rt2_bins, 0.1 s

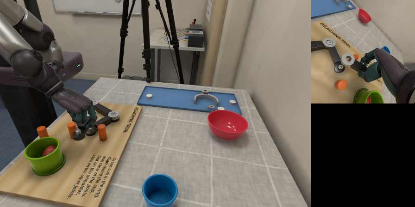R 346 -244 111, 0 0 -100, 100 9 0, 18, tips 15 29 124, 24 62 125, 5 62 125, -10 42 56, -22 42 51. Base. Camera 664 -700 498, -14 84 -52, 98 17 1

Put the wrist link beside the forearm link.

0 124 128 122 130 128 128 247 128 128 128 128 128 128 128 128 128 128 128 128 128 128 128 128 128 128
